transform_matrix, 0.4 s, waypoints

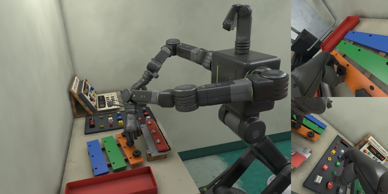R 446 -286 132, 0 0 -100, 100 -2 0, 34, tips 15 13 124, 15 80 126, 6 43 74, -10 40 66, -22 39 59. L 557 -6 48, 0 0 -100, -21 -98 0, 17, tips 15 -24 124, 15 -68 125, 7 -45 62, -10 -42 56, -22 -42 51. Base. Camera 652 870 637, -19 -91 -38, -97 23 -7
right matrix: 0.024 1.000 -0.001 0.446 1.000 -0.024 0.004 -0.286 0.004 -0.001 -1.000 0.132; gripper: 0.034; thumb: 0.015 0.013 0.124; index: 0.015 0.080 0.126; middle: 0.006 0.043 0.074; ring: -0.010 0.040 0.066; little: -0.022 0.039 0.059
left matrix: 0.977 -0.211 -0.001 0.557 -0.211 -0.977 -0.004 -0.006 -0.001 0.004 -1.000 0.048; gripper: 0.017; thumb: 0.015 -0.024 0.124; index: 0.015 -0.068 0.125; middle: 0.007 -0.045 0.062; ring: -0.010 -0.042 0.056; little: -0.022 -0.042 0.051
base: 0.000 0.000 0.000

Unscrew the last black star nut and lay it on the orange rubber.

right matrix: 0.023 1.000 -0.001 0.432 1.000 -0.023 0.004 -0.194 0.004 -0.001 -1.000 0.118; middle: 0.007 0.044 0.074; little: -0.021 0.040 0.060
left matrix: 0.974 -0.228 -0.004 0.558 -0.228 -0.974 -0.002 -0.005 -0.003 0.003 -1.000 0.047; gripper: 0.021; thumb: 0.015 -0.022 0.124; index: 0.015 -0.070 0.125; ring: -0.011 -0.043 0.056; little: -0.021 -0.041 0.052
